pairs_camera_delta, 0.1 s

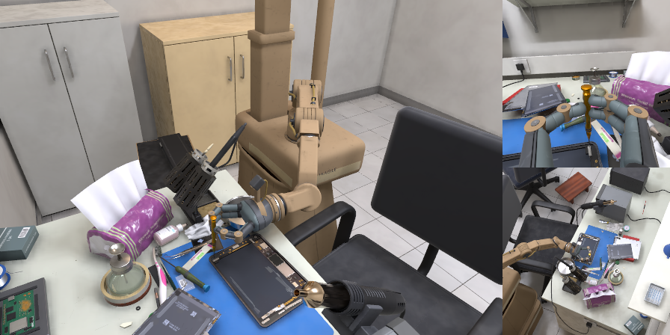R -77 121 701, -88 25 -40, -47 -48 74, 2, tips 0 -7 107, 10 9 110, -10 9 110. Camera 1337, 0 -83 -55

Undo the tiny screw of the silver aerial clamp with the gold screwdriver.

position x=+1 y=+0 z=+1 rotation rx=+0.0 ry=+1.9 rz=+1.1 grip=-2 thumb thumb_x=+0 thumb_y=+15 thumb_z=-17 index index_x=+0 index_y=-12 index_z=-7 middle middle_x=+0 middle_y=-12 middle_z=-6
